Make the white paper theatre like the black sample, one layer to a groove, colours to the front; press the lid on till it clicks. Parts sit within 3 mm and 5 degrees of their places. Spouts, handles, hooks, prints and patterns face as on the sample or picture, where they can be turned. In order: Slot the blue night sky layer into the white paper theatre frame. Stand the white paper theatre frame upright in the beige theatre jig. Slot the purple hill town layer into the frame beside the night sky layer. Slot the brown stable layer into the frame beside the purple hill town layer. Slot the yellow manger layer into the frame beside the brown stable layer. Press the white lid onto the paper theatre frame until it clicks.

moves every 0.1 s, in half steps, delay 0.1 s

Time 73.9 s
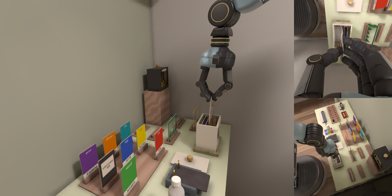C515 R561540395492600504413491549000t500488676i530507677m500509679r470507677e645428319

R500512500
R500512500
R500512500
R500512500
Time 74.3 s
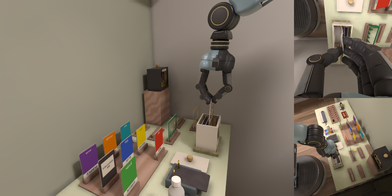C515 R561543395492600504413491549000t500488676i530507677m500509679r470507677e644429320

R500512500
R500510500
R500506500
hold
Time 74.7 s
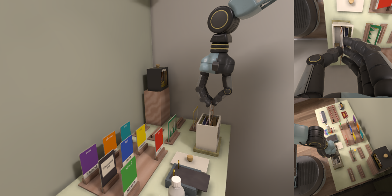C515 R561545395492600504413491549000t500488676i530507677m500509679r470507677e643429321

hold
R500514500
R502528499t500504499m500495498
R503540501t500501499m500498499
R503544501t500499500i500501500m500501500r500501500
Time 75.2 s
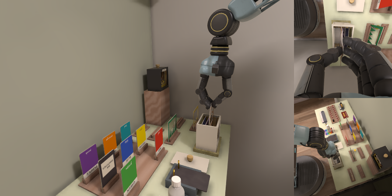C515 R561548395492600504413491549000t500488676i530507677m500509679r470507677e642429322

R500546500
R502546499500498500500t500499500i500502500m500501500r500502500
R502536499t500499500i500502500m500501500r500502500
R500526500t500496500i500503500m500503500r500503500
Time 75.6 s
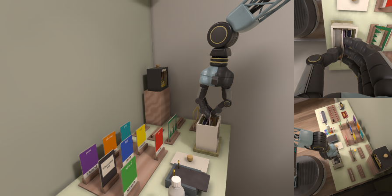C515 R561558395492600504413491549000t500487676i530508677m500511679r470508677e639430325

Rt500494499i500506500m500506499r500506500
R500504500t500495500i500506501r500506501
Rt500497500
Rt500499500m500501500r500503501
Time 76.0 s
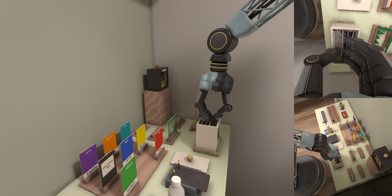C515 R561561395492600504413491548011t500482676i530514677m500516678r470514677e638430326

hold
R500492504i500501500
R501476513
R500470537t500498500i500503500m500502500r500503500
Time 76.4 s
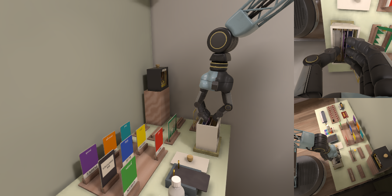C515 R561559396492600504413491548011t500482676i530516678m500516678r470516678e638430326

R499480567
R496496592
R499508599
R500514601t500499500m500501500
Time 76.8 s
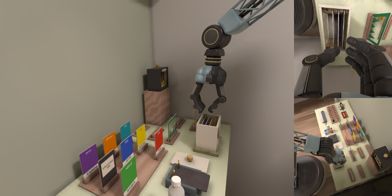C515 R561557410492600504413491548015t500480676i530518678m500518678r470518678e635431331

R498516602
R498514598503500501500
R499514588
R499510572
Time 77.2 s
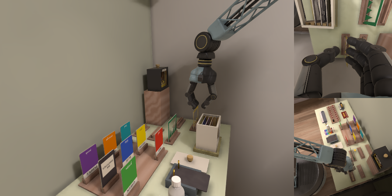C515 R560560431492600504413491548016t500479676i530518678m500519678r470518678e627436345

R500508553
R500504532
hold
R499500503
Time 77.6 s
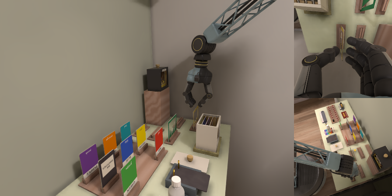C515 R560561441491600504413491548016t500479676i530518678m500519678r470518678e624440352

hold
hold
R500516500t500502500i500498500m500497500r500498500
R498530501t500503500i500499500m500499500r500499500
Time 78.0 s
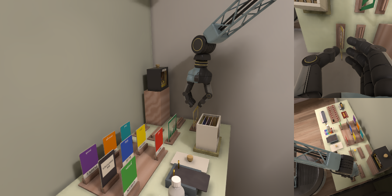C515 R560561441491600505413490548016t500479676i530518678m500519678r470518678e623440352

R497536502t500501500m500499500
R497528502t500501500i500499500m500499500
R498518501t500503498i500498499m500497499r500498499
Rt500501500i500499500m500499500r500499500
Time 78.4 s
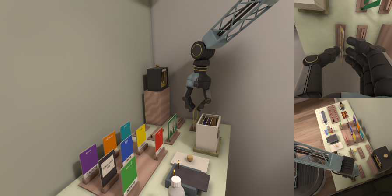C515 R560568441491600505413490548013t500481676i530517678m500517678r470517678e622442355

Rt500503499i500499499m500499499
Rt500499501i500500501m500500501
Rt500502501i500496501m500496501r500497501
Rt500503501r500496500
Ri500495500m500494500r500495500
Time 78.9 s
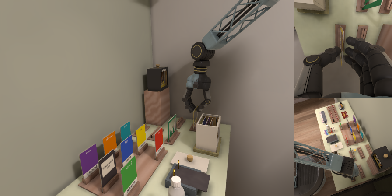C515 R560568441491600505413490548008t500483676i530515679m500514679r470516678e621442355

Rt500505500i500494499m500494499r500494499
Rt500505500i500494500m500494500r500495500
Rt500505500m500496500r500495500
Rt500502499i500500499m500499499r500501500
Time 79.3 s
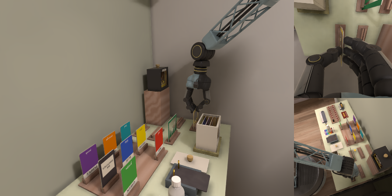C515 R560568441491600505413490548000t500487676i530508678m500509679r470509678e621442355

Rt500504498i500500499m500497498r500500499
Rt500505497i500499499r500500499
Rt500506497i500497499m500494498r500498499
R500496500t500505498
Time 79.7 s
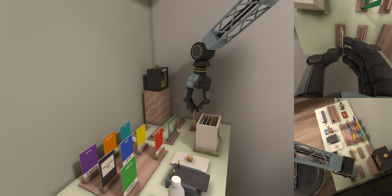C515 R560568441491600505413490548000t500488676i530508678m500510679r470509677e621442355

R500482500
R500464500i500499500
R500448500r500499500
R501438497
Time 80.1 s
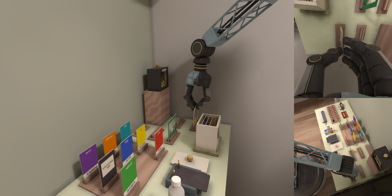C515 R560564441491600505413490548000t500488676i530506677m500509679r470508677e622441354

R502422487
R502410476500502500500
R504410454
R507424432
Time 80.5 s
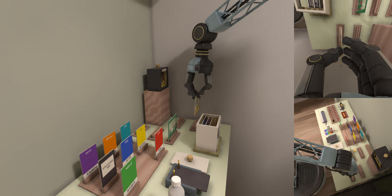C515 R560547438491599505413490549000t500488676i530506677m500509679r470507677e627437347

R513446413
R514464403499500498500
R513484396
R513494396
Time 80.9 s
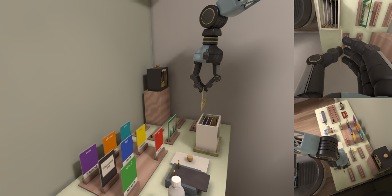C515 R563536416491599505413490549000t500488676i530506677m500509679r470507677e639430329

R513502401
R513502413496500497500
R507502434
R504502459
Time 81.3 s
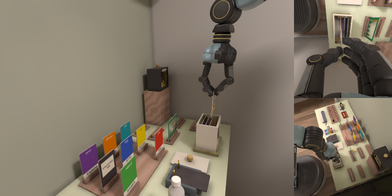C515 R565537400492600505413491549000t500488676i530506677m500509679r470507677e645428320

R504502479
hold
hold
R498500501
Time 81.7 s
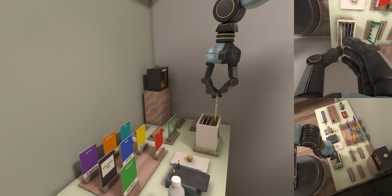C515 R566537396493600504413492549000t500488676i530506677m500509679r470507677e648428317

hold
R496502497
R494504494498502501500
R493506492
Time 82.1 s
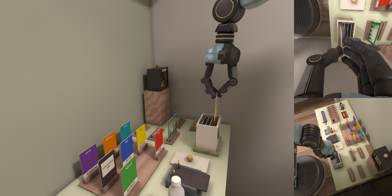C515 R565537395493600504413492549000t500488676i530506677m500509679r470507677e648428317

R493506492497502499500
R493506492
R494508494
R498508497
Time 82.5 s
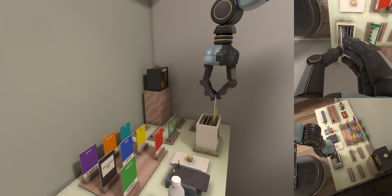C515 R564539394493600502414493550000t500488676i530506677m500509679r470507677e647428318

R499510498
R500510500
R500512500m500493498
R500512500
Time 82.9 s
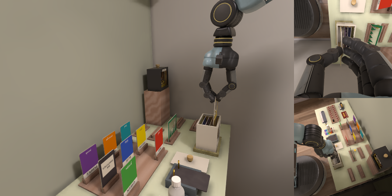C515 R564541393493600502414493550000t500488676i530506677m500509679r470507677e646428318

R500512500
R500510500
R500510500
R502512499
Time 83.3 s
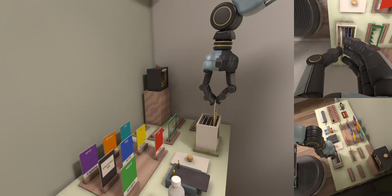C515 R564543393493600502414493550000t500488676i530506677m500509679r470507677e645428319

R502512499
R500510500
hold
hold
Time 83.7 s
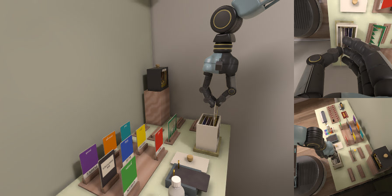C515 R564545393493600502414493550000t500488676i530506677m500509679r470507677e645428320

hold
R500512500
R502526499t500503499m500495498
R502538499t500501500m500498499
R502542499t500499500i500501500m500501500
